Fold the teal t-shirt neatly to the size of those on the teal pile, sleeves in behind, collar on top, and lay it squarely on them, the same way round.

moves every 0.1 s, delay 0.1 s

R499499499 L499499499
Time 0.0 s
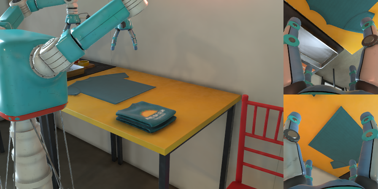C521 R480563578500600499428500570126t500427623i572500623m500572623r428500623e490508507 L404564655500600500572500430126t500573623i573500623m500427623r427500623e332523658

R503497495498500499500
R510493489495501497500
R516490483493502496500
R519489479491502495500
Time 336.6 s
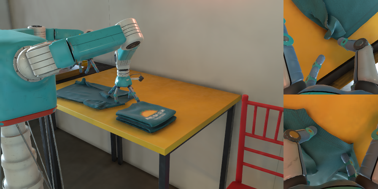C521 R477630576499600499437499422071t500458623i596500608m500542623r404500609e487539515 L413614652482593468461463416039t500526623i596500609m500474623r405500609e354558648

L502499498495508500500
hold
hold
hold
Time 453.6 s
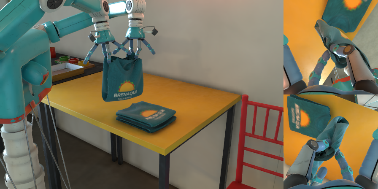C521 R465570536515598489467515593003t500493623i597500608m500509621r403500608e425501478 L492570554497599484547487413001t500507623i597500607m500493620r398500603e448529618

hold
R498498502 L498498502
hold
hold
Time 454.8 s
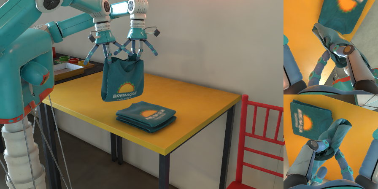C521 R466571534514598489469515594003t500493623i597500608m500509621r403500608e425501478 L493570552497599484546487412001t500507623i597500607m500493620r398500603e450529617

hold
hold
hold
hold
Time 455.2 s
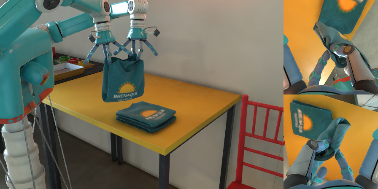C521 R466571534514598489469515594003t500493623i597500608m500509621r403500608e425501478 L493570552497599484546487412001t500507623i597500607m500493620r398500603e450529617

hold
hold
hold
hold
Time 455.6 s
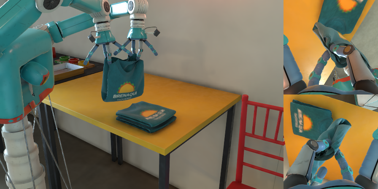C521 R466571534514598489469515594003t500493623i597500608m500509621r403500608e425501478 L493570552497599484546487412001t500507623i597500607m500493620r398500603e450529617

hold
hold
hold
hold
hold
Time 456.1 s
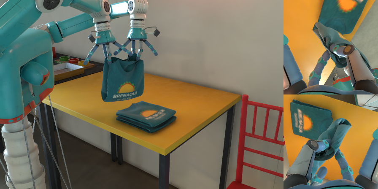C521 R466571534514598489469515594003t500493623i597500608m500509621r403500608e425501478 L493570552497599484546487412001t500507623i597500607m500493620r398500603e450529617

hold
hold
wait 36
R506497494498498499500 L504496496498498498500
R512495488496496498500 L509494492496496497500
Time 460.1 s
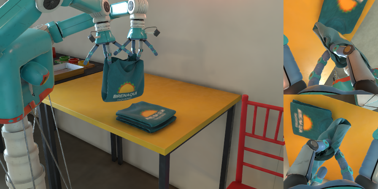C521 R466570534515598489468515594003t500493623i597500608m500509621r403500608e425501478 L494570552497599484546487412001t500507623i597500607m500493620r398500603e450529617

R515494486495496497500 L512493489495496496500
R516494486495496497500 L512494489495496496500
R516494486495496497500 L512494490495495496500
R516494486495496497500 L512494490495495496500
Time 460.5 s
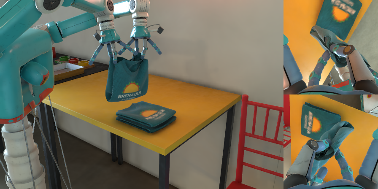C521 R474568527519596482463524589003t500493623i597500608m500509621r403500608e426501476 L500568547504597476552477418001t500507623i597500607m500493620r398500603e451529614

R515495486495495497500 L512493489495495496500
R515495486495495497500 L511493490495495496500
R515495485495496497500 L511493490495496496500m500505498
R515494486495496497500 L512494490495496496500
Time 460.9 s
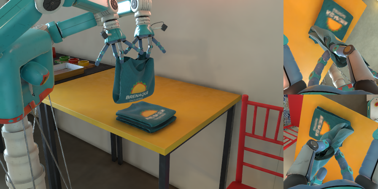C521 R480567521524594477458531585003t500493623i597500608m500509621r403500608e426502475 L504566543510595470555469423001t500507623i597500607m500493620r398500603e451529612

R515494486495496497500 L512494489495495496500
R516494486495496496500 L512494490495495496500m500505497
R515495486495495497500 L511494490495496496500
R515495486495495497500 L511494490495496496500
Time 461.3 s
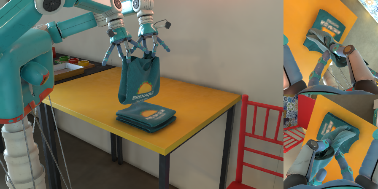C521 R488565514530591471454540579003t500493623i597500608m500509621r403500608e427502473 L511564537518591463559460430001t500508623i597500607m500493620r398500603e452530609

R515497487495497497500 L512496489495496497500
R515499488496498497500 L513498490496497497500
R515500489496499497500 L513500490497498496500
R514500489496499497500 L513500490497498496500
